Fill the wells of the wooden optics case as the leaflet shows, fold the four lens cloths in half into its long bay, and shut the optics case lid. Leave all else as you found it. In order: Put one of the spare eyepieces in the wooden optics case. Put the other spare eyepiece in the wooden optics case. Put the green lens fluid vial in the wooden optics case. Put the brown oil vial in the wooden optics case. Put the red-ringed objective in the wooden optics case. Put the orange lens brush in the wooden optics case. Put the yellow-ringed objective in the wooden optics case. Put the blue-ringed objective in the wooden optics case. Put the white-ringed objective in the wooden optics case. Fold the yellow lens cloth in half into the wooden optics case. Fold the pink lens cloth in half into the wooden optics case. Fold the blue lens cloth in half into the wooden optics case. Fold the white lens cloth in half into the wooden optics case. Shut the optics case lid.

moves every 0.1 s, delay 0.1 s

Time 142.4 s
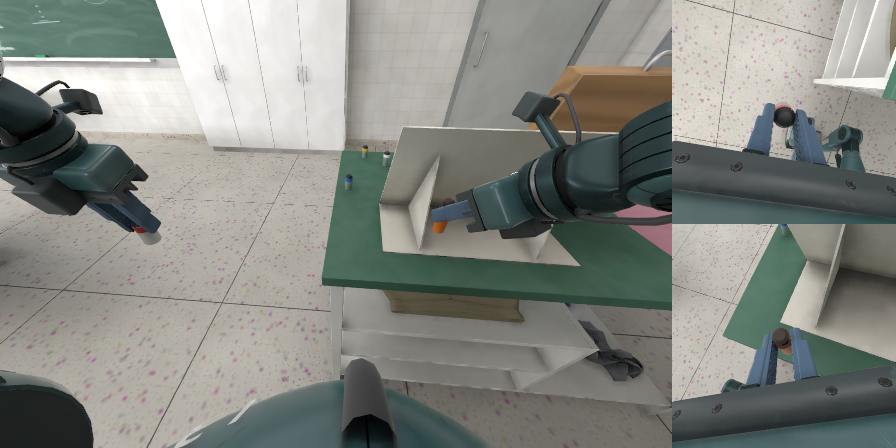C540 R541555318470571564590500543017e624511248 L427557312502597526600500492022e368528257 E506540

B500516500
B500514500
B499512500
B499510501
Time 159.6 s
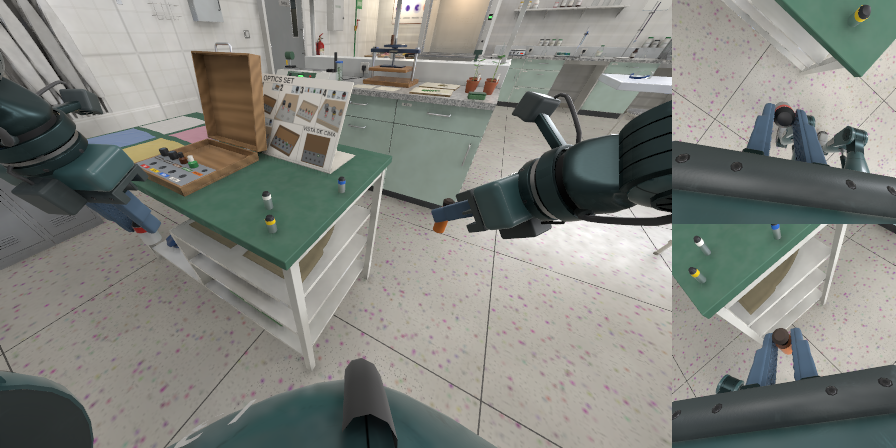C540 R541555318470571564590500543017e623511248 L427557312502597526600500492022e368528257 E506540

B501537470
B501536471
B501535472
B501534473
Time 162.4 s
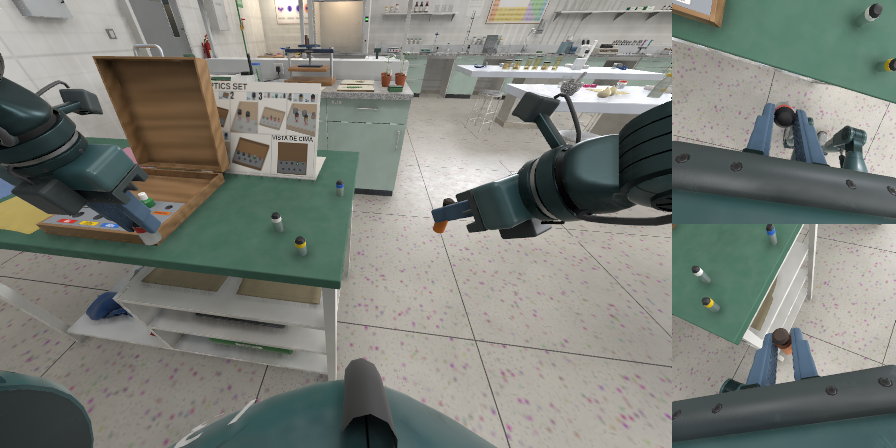C540 R541555318470571564590500543017e624511248 L427557312502596526600500492022e368528257 E506540

B500504496
B500503498
hold
hold
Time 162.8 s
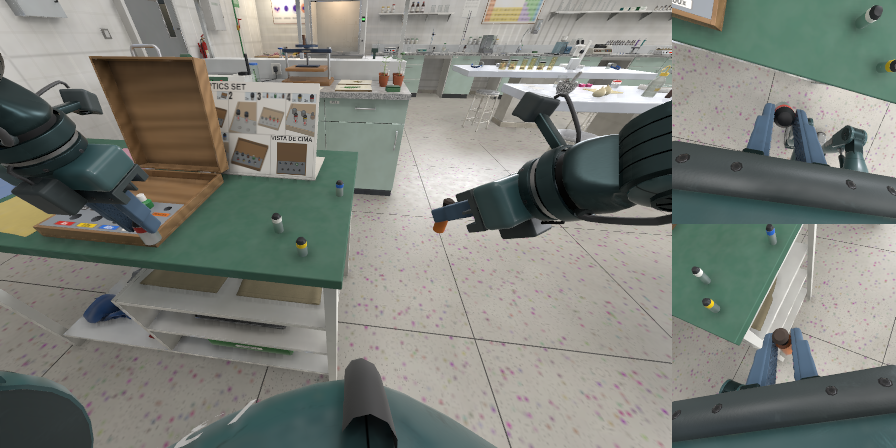C540 R541555318470571564590500543017e623511248 L427557312502596526600500492022e368528257 E506540

hold
hold
B500502500
B501504500
B502507500
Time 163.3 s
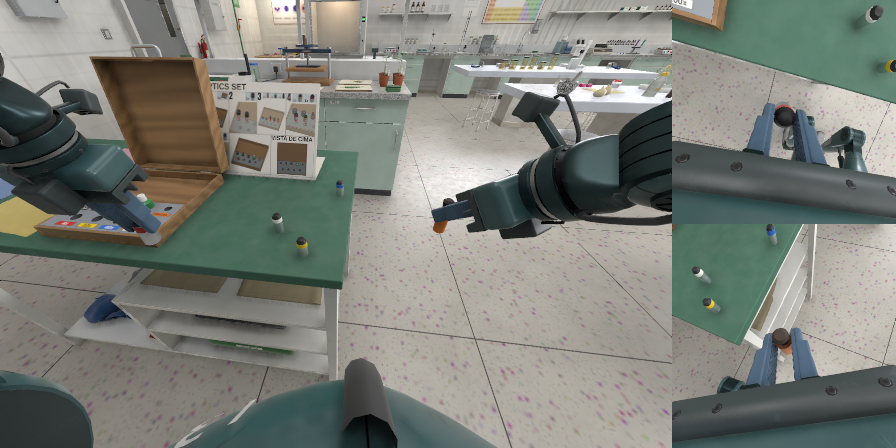C540 R541555318470571564590500543017e623511249 L427557312502596526600500492022e368528257 E506540

B502510499
B502514499
B503516499
B504519500
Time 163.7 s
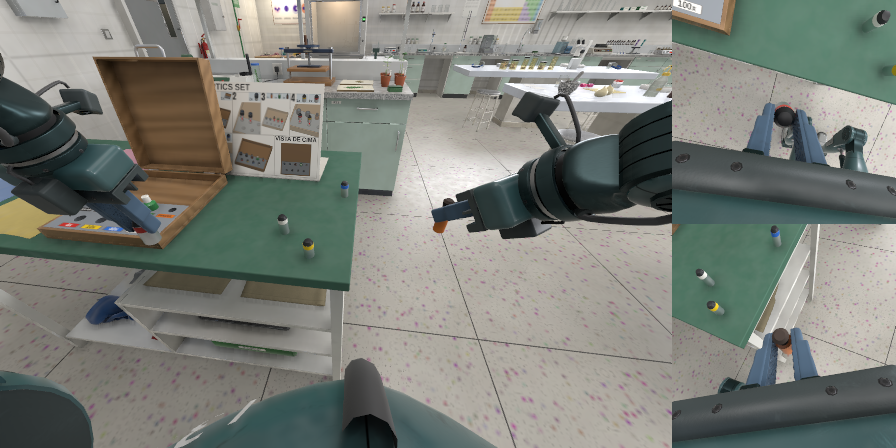C540 R541555318470571564590500543017e624511249 L427557312502596526600500492022e368528257 E506540

B504521500
B504523499
B505526499
B505529499
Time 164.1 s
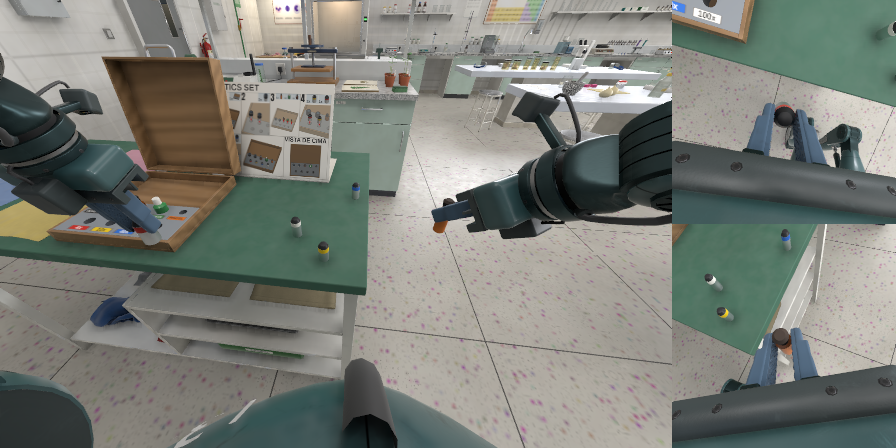C540 R541555318469571564590500543017e623511249 L427557312502596526600500492022e368528257 E506540

B506530499
B506532499
B507534499
B507536498
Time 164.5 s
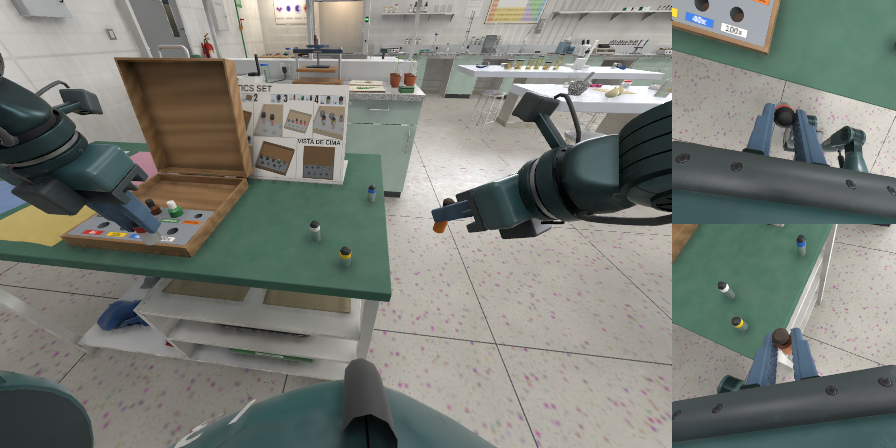C540 R541555318469571564590500543017e623511248 L427557312502596526600500492022e368528257 E506540

B507537498
B507538498
B507540499
B507540499
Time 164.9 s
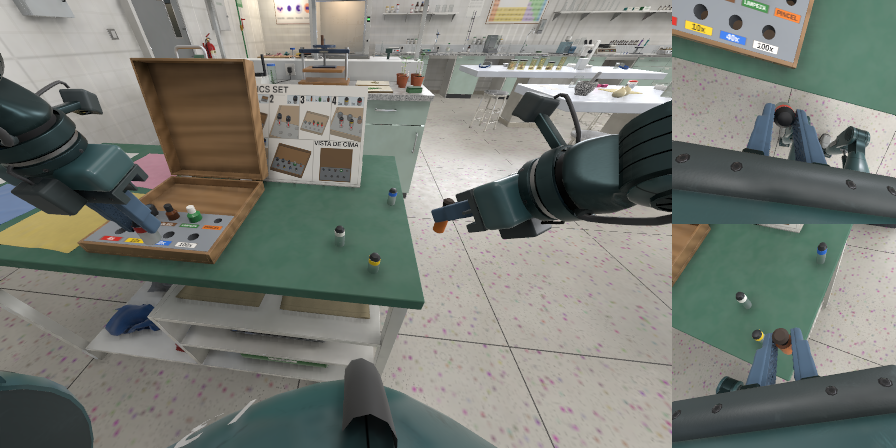C540 R541555318470571564590500543017e623511248 L427557312502596526600500492022e368528257 E506540

B508541499
B508541498
B508542498
B508541498
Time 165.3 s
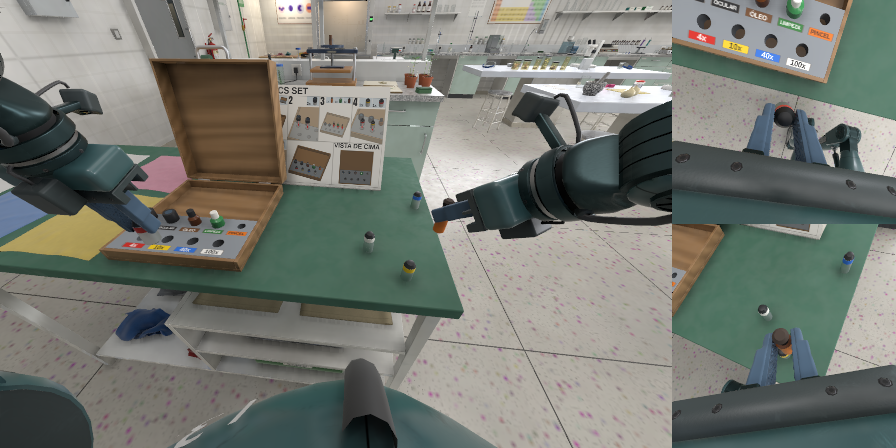C540 R541555318470571564590500543017e626511248 L427557312502597526600500492022e370528256 E506540

B508541499
B508541499
B507540499
B507539498
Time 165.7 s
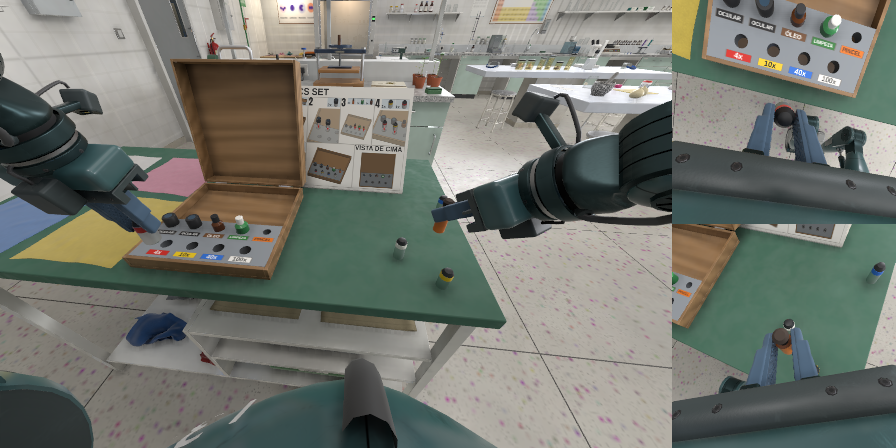C540 R541555318470571564590500543017e624511248 L427557312502597526600500492022e368528257 E506540

B507539498
B507537499
B507536499
B507534499
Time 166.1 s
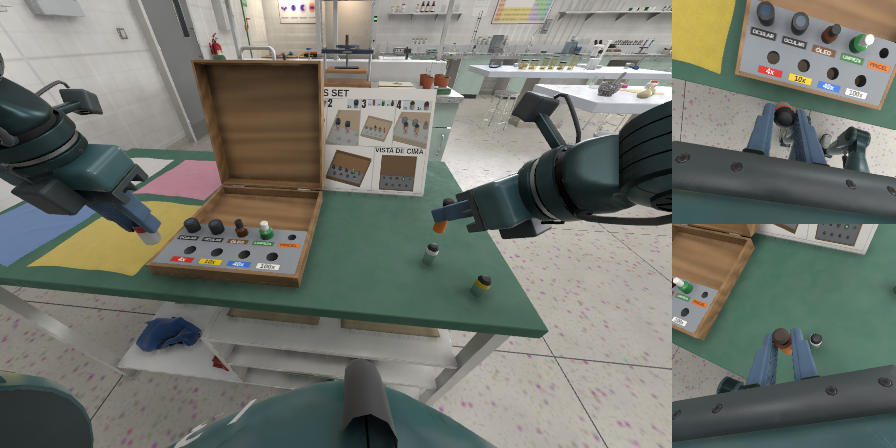C540 R541555318470571564590500543017e624511248 L427557312502597526600500492022e368528257 E506540

B506533499
B506531499
B505528499
B505526499
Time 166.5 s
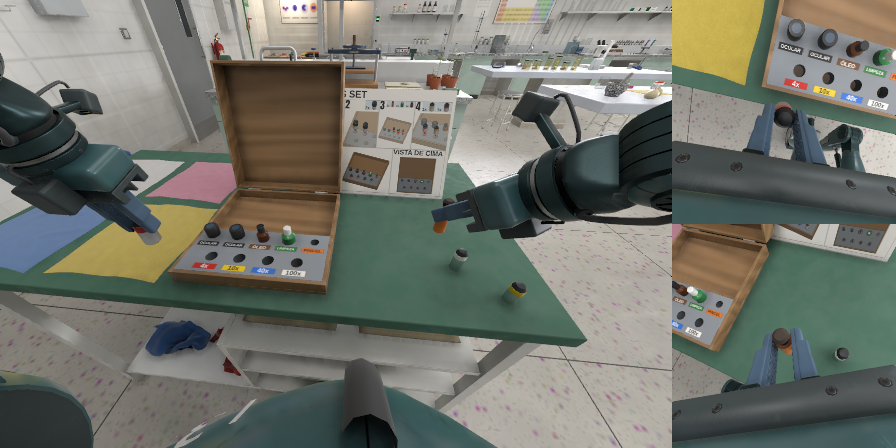C540 R541555318470571564590500543017e624511248 L427557312502596526600500492022e368528257 E506540

B504524499
B504521499
B504519499
B503516499
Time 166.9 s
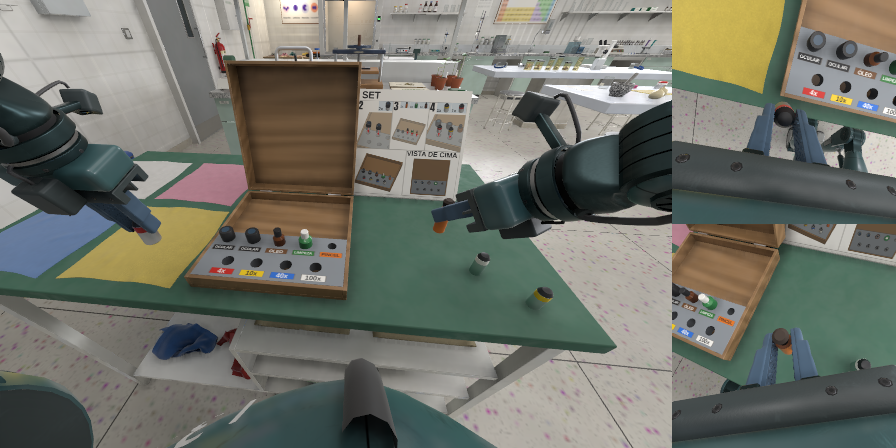C540 R541555318470571564590500543017e624511248 L427557312502596526600500492022e369528256 E506540

B502513500
B502510500
B502507500
B501505499
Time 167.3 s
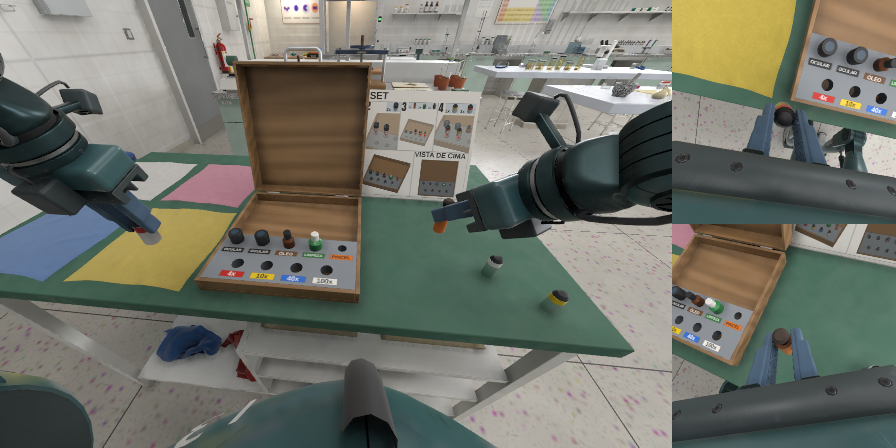C540 R541555318470571564590500543017e624511248 L427557312502596526600500492022e368528257 E506540

hold
hold
hold
hold
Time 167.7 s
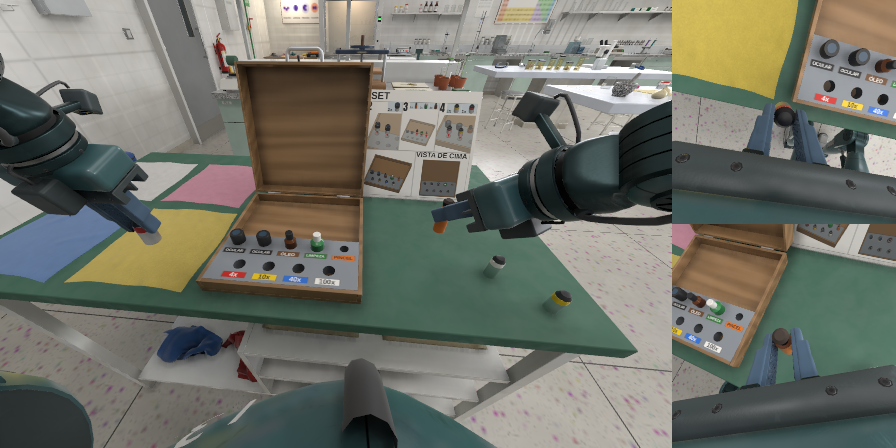C540 R541555318470571564590500543017e623511248 L427557312502596526600500492022e368528257 E506540

hold
R493500502
R485501505
R476504509
R470506511500501500500
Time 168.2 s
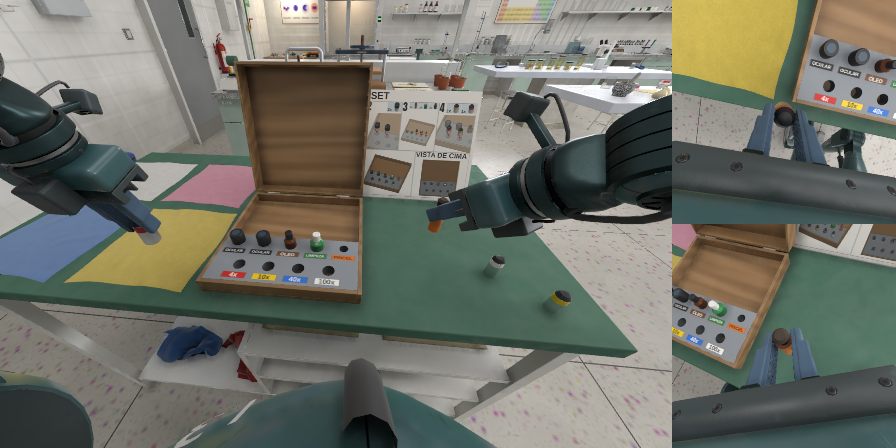C540 R537555320470571564590500543017e619507254 L427557312502596526600500492022e368528257 E506540

R468509512
R468510511e470485531
R469513511e469489530
R469515511500501501500
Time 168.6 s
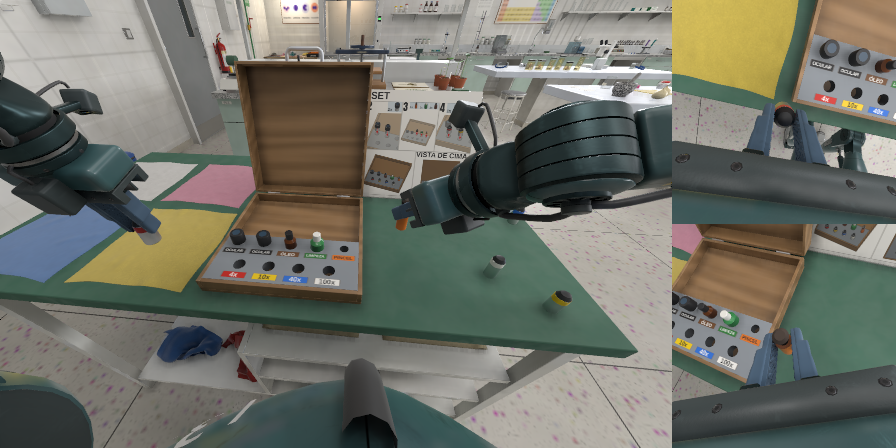C540 R523559325470571564591499542017e606501268 L427557312502596526600500492022e368528257 E506540

R471517511
R473519511
R474522510
R476523509
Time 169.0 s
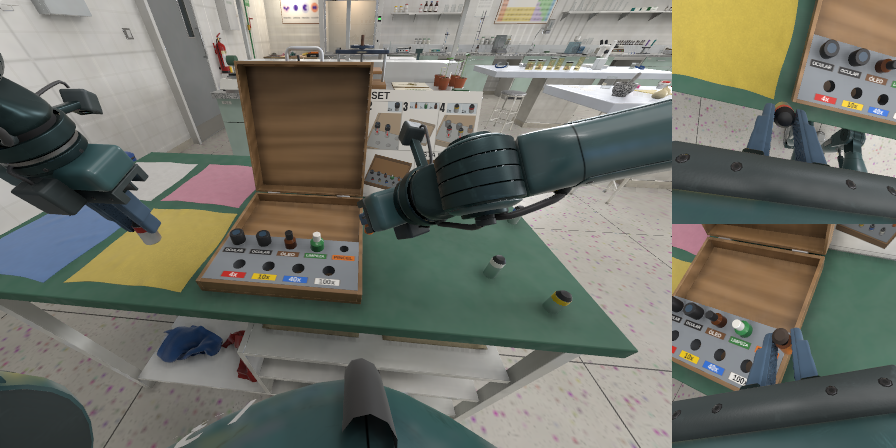C540 R511567329471571564591500541017e594502281 L427557312502596526600500492022e368528257 E506540

R481522507
R486521506
R491517504e487507511
R494511502
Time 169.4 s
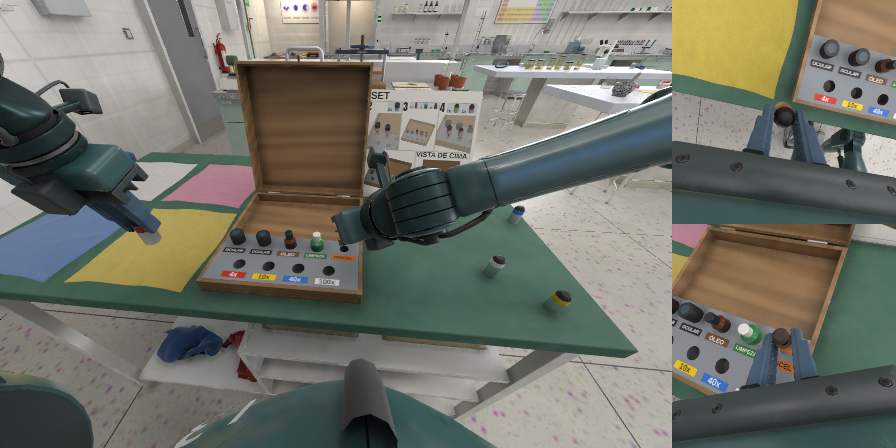C540 R504576333471571564591500541017e587507288 L427557312502596526600500492022e368528257 E506540

R497505500
R499502500
hold
hold
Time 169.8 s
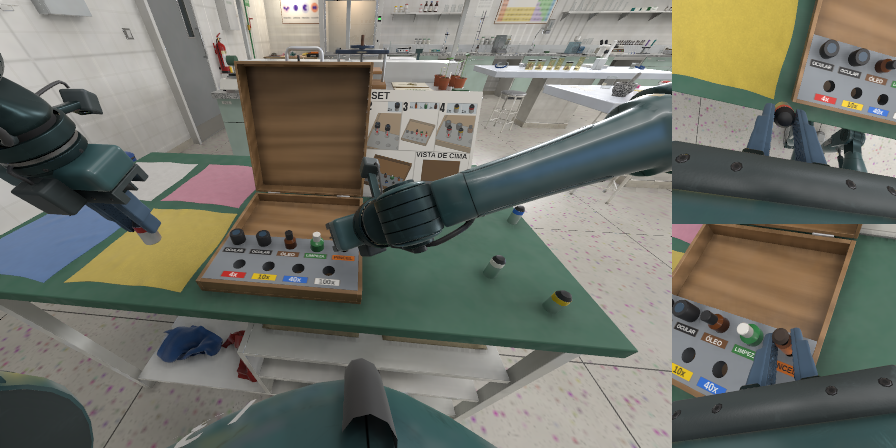C540 R503578333471571564591500541017e586507289 L427557312502596526600500492022e368528257 E506540

R501500500
R501501500
R501502500
R501504500
R501504500
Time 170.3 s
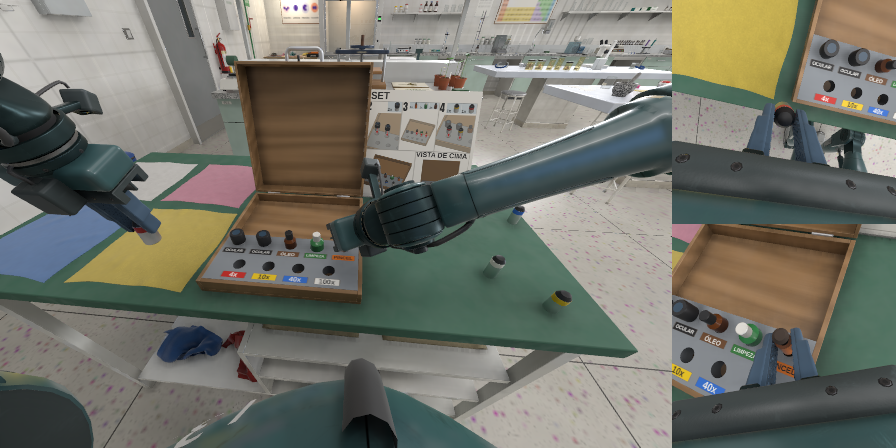C540 R503579333471571564591500541017e586508289 L427557312502596526600500492022e368528257 E506540

R500504500
R500504500
R500504500
R500504500
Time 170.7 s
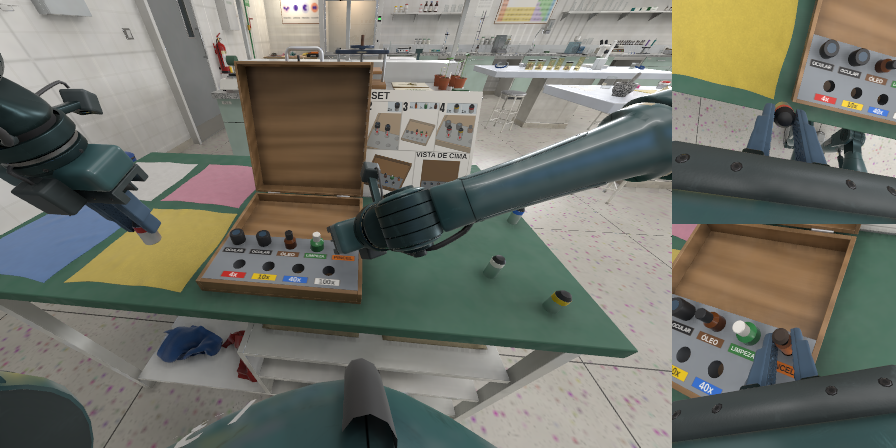C540 R503581333471571564591500541017e586509290 L427557312502596526600500492022e368528257 E506540

R500504499
R500504500
R500505500
R500505500
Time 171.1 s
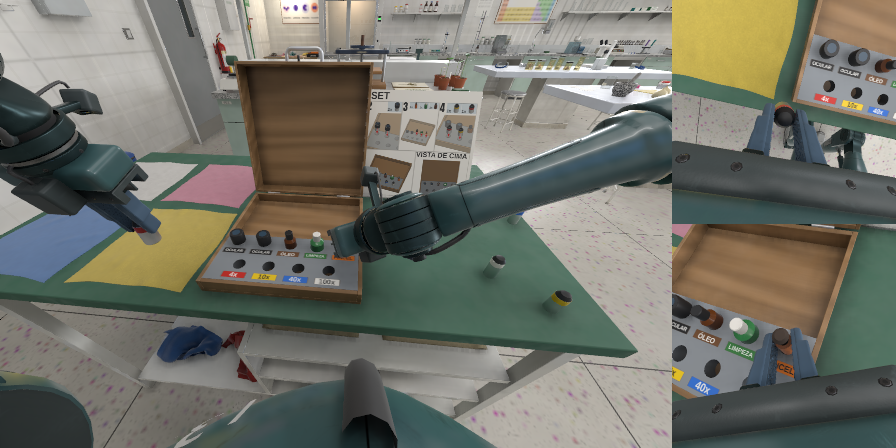C540 R503582333471571564591500541017e586510290 L427557312502596526600500492022e368528257 E506540

R500506500
R500506500
R500506500
R500505500
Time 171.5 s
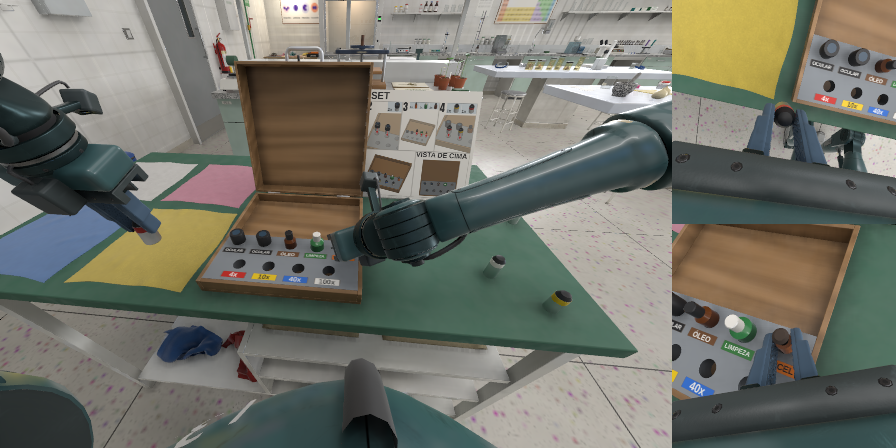C540 R503585333471571564591500541017e586512291 L427557312502596526600500492022e368528257 E506540

R500505500
R500504500
hold
hold
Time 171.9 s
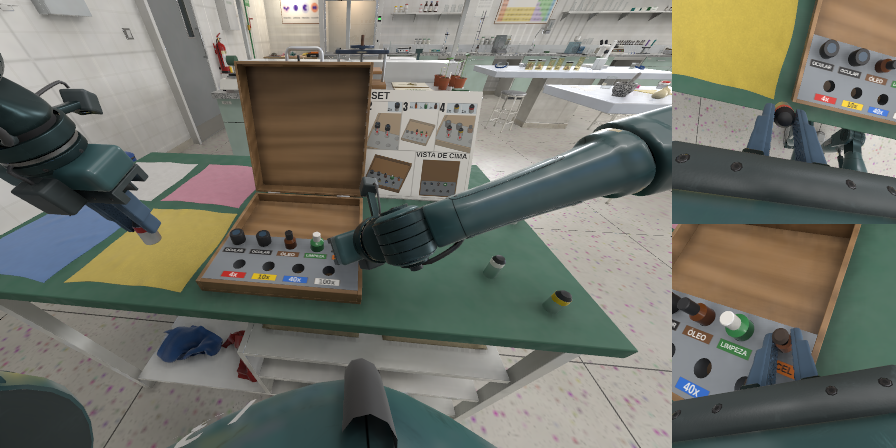C540 R503587333471571564591500541017e586513292 L427557312502596526600500492022e368528257 E506540

hold
R500500500500500500516
hold
hold
hold
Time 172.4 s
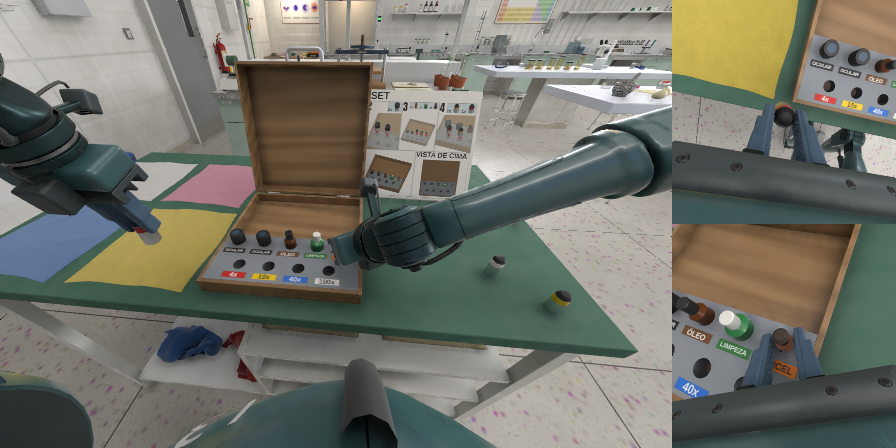C540 R503587333471571564591500541031e585513292 L427557312502596526600500492022e368528257 E506540

hold
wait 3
R500491498500500500507
R502481497 L501501500
R508471493499501500500 L504503501
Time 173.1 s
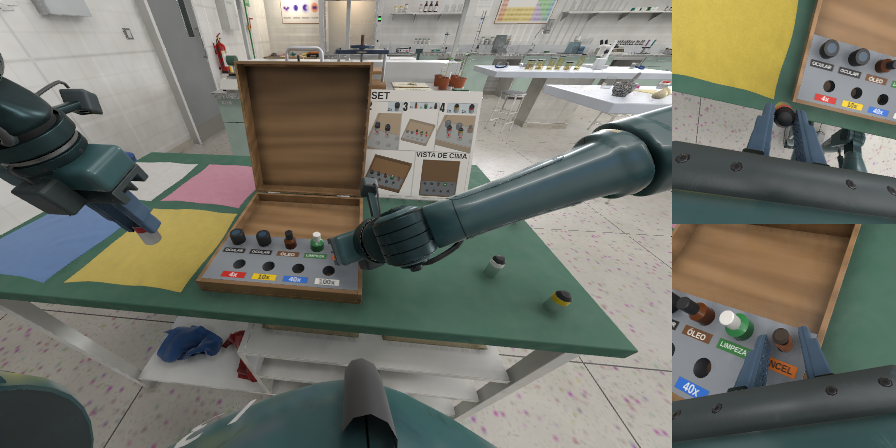C540 R503584332471571564591500541040e586511290 L427557312502597526600500492022e368528257 E506540

R515468490497502499500 L507505503
R526472489493504498500 L511507504
R535480488489507498500 L514509505
R540486488487508498500e527487471 L515511505500501500500
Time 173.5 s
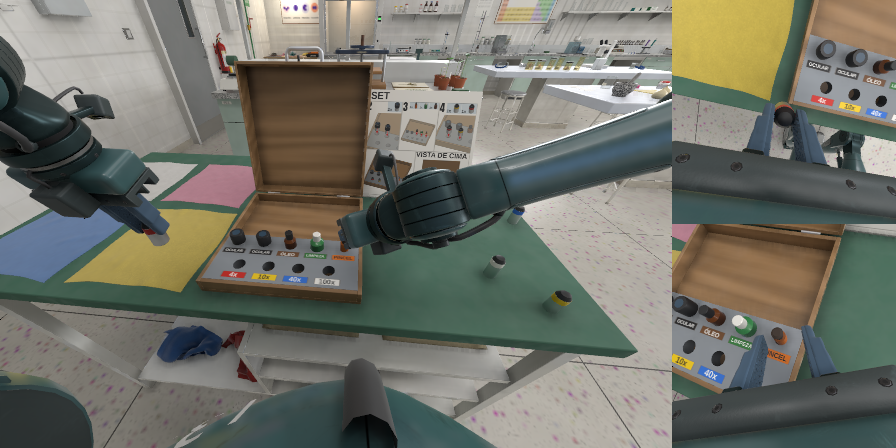C540 R511572328475575560593501537040e595502280 L431560314502596526600500492022e370525260 E506540

R541490487487509498500e526492472 L515511505
R543494486487509497500e526499474 L515510506
R544497486487508497500e527505476 L515510506
R543498485487508497500e526507476 L514510506
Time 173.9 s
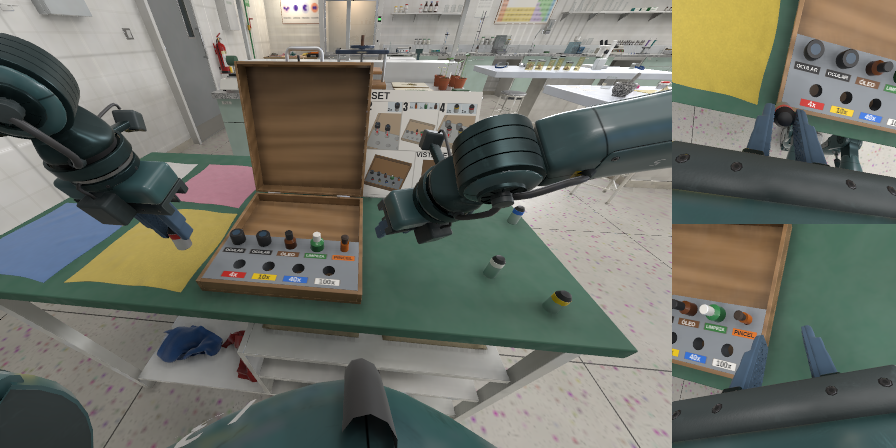C540 R529569323483586548597505525040e606501269 L437564316502597526600500492022e372521265 E506540

R544499484487509497500e524509476 L514510506500501500500
R543500483487508497500e523510476 L514509507
R543500484487508498500e522511477 L513509507
R544500484488508498500e520512476 L512509506
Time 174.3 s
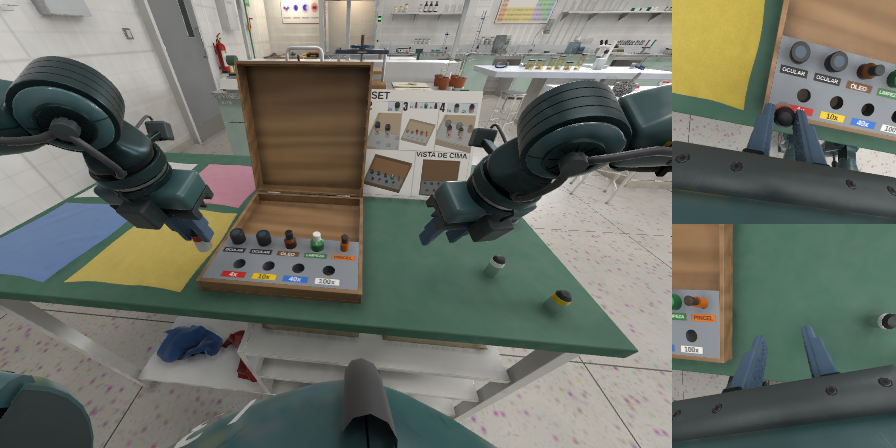C540 R546568316491594533599505513040e616506259 L443568319502597526600500491022e376517270 E506540

R544500485488508497500 L512509505
R543500485489507497500 L510509504
R543500486490507498500 L509509504
R544501487491506498500 L507510503
